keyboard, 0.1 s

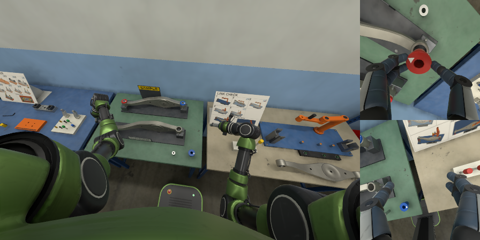R 267 686 384, 6 89 46, 94 10 -31, 108, tips 0 -64 146, 12 62 147, -12 62 147. L -561 787 498, 2 100 1, -93 2 -36, 43, tips 0 30 144, 12 -31 146, -12 -31 146. Base. Camera 956, 0 84 55, 100 0 0

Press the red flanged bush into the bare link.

R> a19 f9 s10 i1 q3 x20 thumb 0 4 0 index 0 -4 0 middle 0 -4 0 L> f3 s1 x14
